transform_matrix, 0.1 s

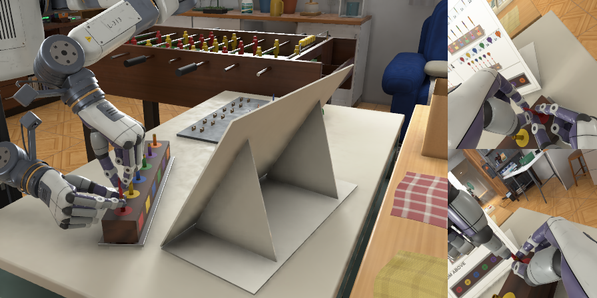R 547 -15 73, 62 74 -27, 77 -64 0, 0, tips 16 37 124, 16 54 126, 6 45 63, -10 43 56, -22 42 51. L 550 -6 109, 0 1 -100, -95 -32 -1, 0, tips 15 -39 124, 16 -54 125, 7 -45 65, -10 -42 57, -22 -41 52. Base. Camera 1098 -397 448, -58 71 -40, 78 63 0
right matrix: 0.177 0.766 0.618 0.547 0.206 -0.643 0.738 -0.015 0.962 -0.003 -0.272 0.073; gripper: 0.000; thumb: 0.016 0.037 0.124; index: 0.016 0.054 0.126; middle: 0.006 0.045 0.063; ring: -0.010 0.043 0.056; little: -0.022 0.042 0.051
left matrix: 0.320 -0.947 0.004 0.550 -0.947 -0.320 0.008 -0.006 -0.006 -0.006 -1.000 0.109; gripper: 0.000; thumb: 0.015 -0.039 0.124; index: 0.016 -0.054 0.125; middle: 0.007 -0.045 0.065; ring: -0.010 -0.042 0.057; little: -0.022 -0.041 0.052
base: 0.000 0.000 0.000

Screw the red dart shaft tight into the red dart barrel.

right matrix: 0.177 0.766 0.618 0.547 0.206 -0.643 0.738 -0.015 0.962 -0.003 -0.272 0.072; thumb: 0.017 0.048 0.120; index: 0.018 0.043 0.122; little: -0.021 0.042 0.051
left matrix: 0.325 -0.946 0.004 0.550 -0.946 -0.325 0.006 -0.007 -0.004 -0.006 -1.000 0.109; thumb: 0.015 -0.042 0.123; index: 0.017 -0.051 0.124; middle: 0.007 -0.045 0.064; ring: -0.010 -0.042 0.058; little: -0.021 -0.042 0.052
